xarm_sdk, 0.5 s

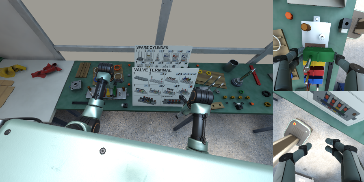R 383 -232 122, -1 0 -100, 64 -77 -1, 36, tips 0 -27 145, 12 27 147, -12 26 147. L 499 246 88, 0 0 -100, -99 -15 0, 71, tips 0 45 145, 12 -44 146, -12 -44 147. Base. Camera 120 10 788, 50 9 -86, 17 -99 0
right.set_servo_cartesian([383.3, -231.5, 122.2, -179.6, 0.1, 39.8])
right.set_gripper_position(243)
right.move_thumb(0.0, -27.1, 145.4)
right.move_index(11.5, 26.6, 146.8)
right.move_middle(-11.5, 25.7, 146.9)
left.set_servo_cartesian([498.9, 246.1, 87.8, -179.9, 0.2, -81.2])
left.set_gripper_position(480)
left.move_thumb(0.0, 44.5, 145.3)
left.move_index(11.5, -43.6, 146.5)
left.move_middle(-11.5, -43.8, 146.8)
base.move(0.0, 0.0, 0.0)

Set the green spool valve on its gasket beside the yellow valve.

right.set_servo_cartesian([382.9, -230.6, 122.6, -179.7, 0.1, 39.8])
right.set_gripper_position(242)
right.move_thumb(0.0, -26.9, 145.9)
right.move_index(11.5, 26.5, 146.8)
right.move_middle(-11.5, 25.5, 146.9)
left.set_servo_cartesian([509.2, 246.4, 78.4, -179.9, 0.1, -81.9])
left.set_gripper_position(382)
left.move_thumb(0.0, 33.1, 144.5)
left.move_index(11.5, -32.8, 145.5)
left.move_middle(-11.5, -35.2, 146.5)
